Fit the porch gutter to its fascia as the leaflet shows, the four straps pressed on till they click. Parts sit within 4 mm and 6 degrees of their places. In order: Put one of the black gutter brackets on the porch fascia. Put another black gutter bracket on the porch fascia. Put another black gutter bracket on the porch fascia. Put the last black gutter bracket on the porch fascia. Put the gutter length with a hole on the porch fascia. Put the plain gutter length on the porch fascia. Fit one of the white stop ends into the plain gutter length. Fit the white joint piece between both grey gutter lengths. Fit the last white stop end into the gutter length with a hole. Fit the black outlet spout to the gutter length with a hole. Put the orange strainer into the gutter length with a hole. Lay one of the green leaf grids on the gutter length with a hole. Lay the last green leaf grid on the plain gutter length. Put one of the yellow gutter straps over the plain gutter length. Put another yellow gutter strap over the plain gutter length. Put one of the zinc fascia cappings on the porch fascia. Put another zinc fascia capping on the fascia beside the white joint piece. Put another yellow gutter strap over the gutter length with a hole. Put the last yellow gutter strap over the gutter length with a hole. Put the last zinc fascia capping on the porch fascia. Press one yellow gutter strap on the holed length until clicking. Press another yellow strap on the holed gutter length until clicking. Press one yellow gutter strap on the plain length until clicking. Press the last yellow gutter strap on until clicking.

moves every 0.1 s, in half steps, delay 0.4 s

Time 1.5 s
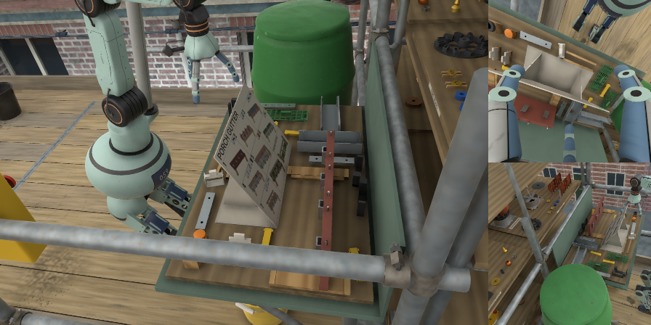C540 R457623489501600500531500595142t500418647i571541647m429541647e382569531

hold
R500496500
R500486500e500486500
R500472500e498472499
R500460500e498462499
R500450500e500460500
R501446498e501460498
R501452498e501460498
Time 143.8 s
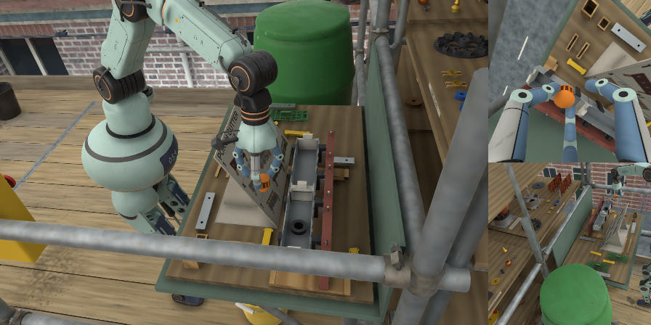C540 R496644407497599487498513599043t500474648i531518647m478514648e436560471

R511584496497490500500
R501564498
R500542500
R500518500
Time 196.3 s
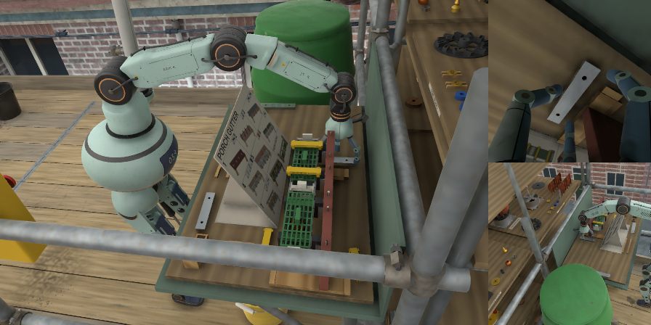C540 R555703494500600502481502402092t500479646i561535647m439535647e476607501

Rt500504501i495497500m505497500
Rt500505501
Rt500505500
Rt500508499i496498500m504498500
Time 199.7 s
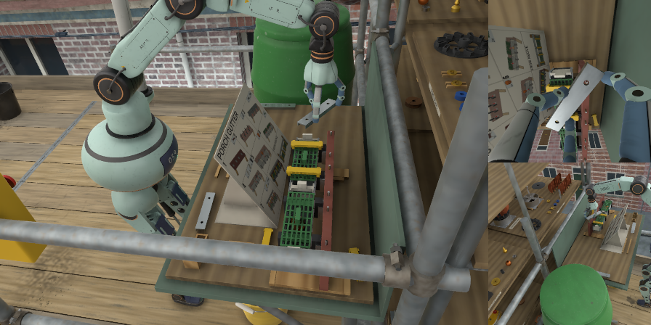C540 R537647479497600501579503439073t500490648i554530647m447531647e457569495

R519530490501482498500
R507514498501492498500
R501504498
R500498500498500499500
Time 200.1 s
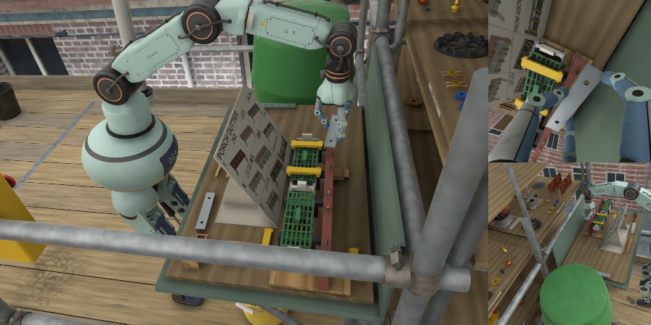C540 R545657469495600501597505476073t500490648i554530647m447531647e466585490

hold
hold
R492498501
R482498503497502500500
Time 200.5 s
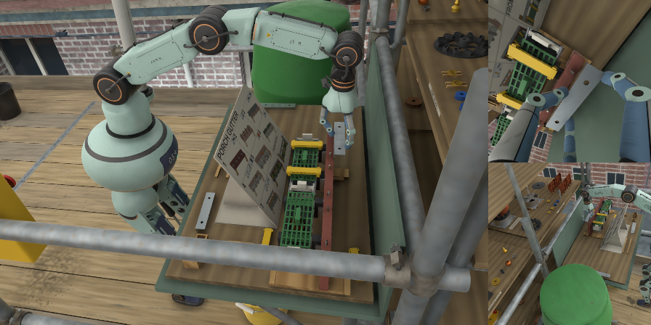C540 R547660468496600501598504482073t500490648i554530647m447531647e467586490

R475502505
R474508507
R481514505498500499500
R489516501
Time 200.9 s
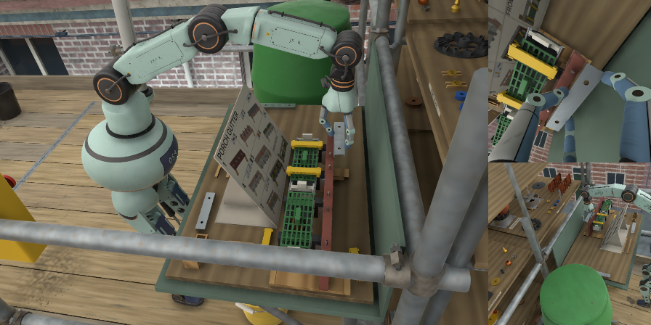C540 R546660468496600501598504481073t500490648i554530647m447531647e465583490

R497514500
R500512500
R500508500
hold
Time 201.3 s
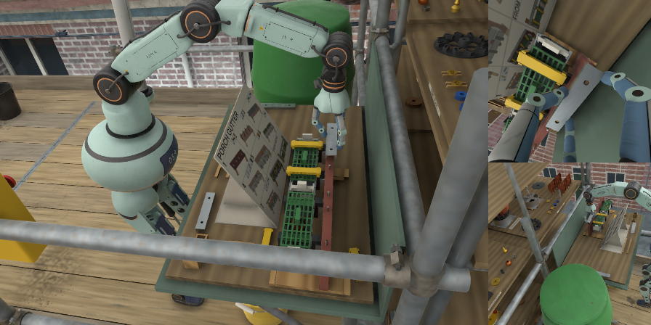C540 R541662469497600499598503481073t500490648i554530647m447531647e462578491

hold
hold
R500504500
R500510500
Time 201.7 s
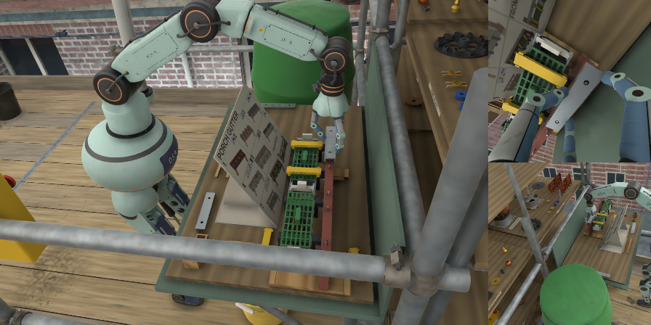C540 R541664469497600499598503481073t500490648i554530647m447531647e463578491

R500512500
R500510500
R500506500
hold
hold
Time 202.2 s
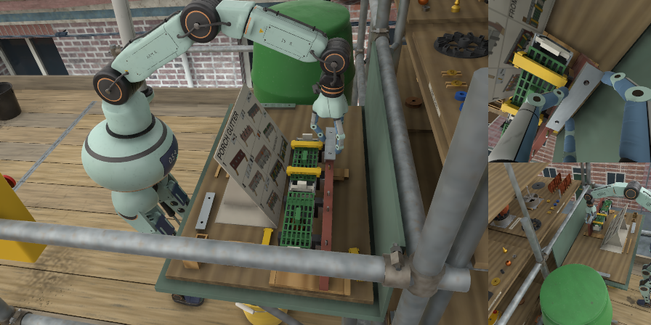C540 R541666469496600499598503481073t500490648i554530647m447531647e463579491

Rt500496499i502501500m498501500
Ri504502500m496502500
Rt500496499
Rt500496499i503502500m496502500
Rt500495500i500501500m499500500
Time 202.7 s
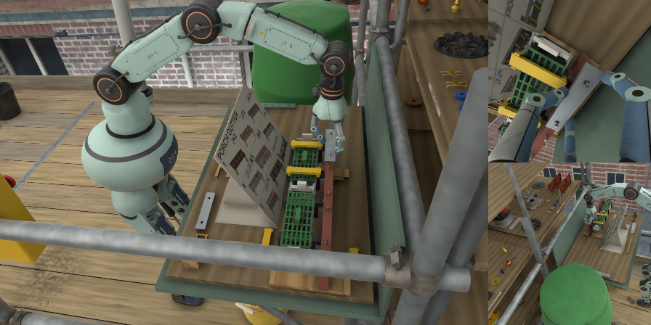C540 R541667469497600499598503481073t500490648i554530647m447531647e463579491

Rt500495500i499500500m501500500
Rt500497500
Rt500499500
hold
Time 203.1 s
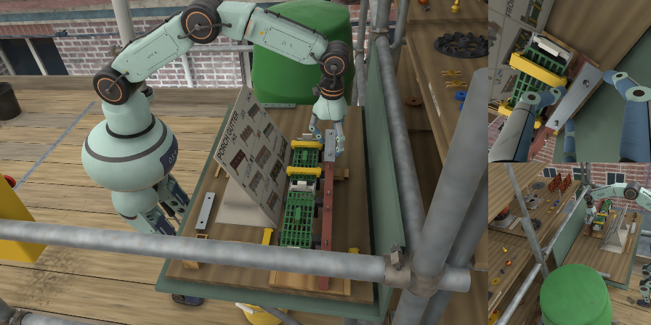C540 R541667469497600499598503481083t500484647i557533647m443533647e463579491

hold
R500490500
R500482500
R500476500
R500478500
